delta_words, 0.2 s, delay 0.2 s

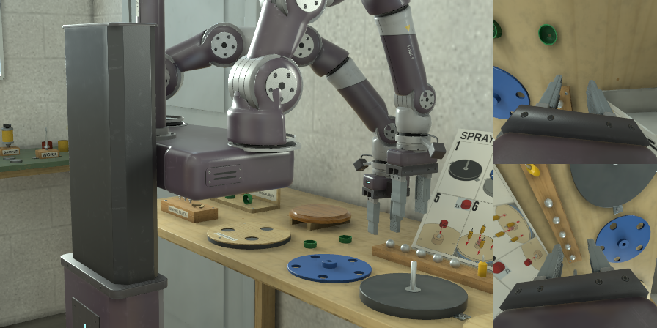R 335 319 1350, 1 100 0, -88 1 -47, 48. L 315 399 1502, -1 100 0, 93 1 37, 48. Base. Camera 447, 0 17 99, 100 -1 0

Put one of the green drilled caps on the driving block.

R right 0 L left 32 up 14 away 17 ccw 6 B500500500
